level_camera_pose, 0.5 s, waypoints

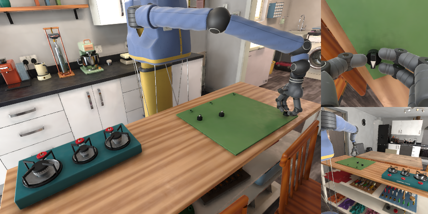R 682 545 876, 0 100 -1, -5 1 100, 20, tips 0 -25 159, 15 16 160, -15 19 160. Base. Camera 584, -3 47 88, 100 7 0
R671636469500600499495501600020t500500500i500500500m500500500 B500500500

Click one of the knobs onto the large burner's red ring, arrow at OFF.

R654617470499600499497501600005t500508496i500495498m500493497
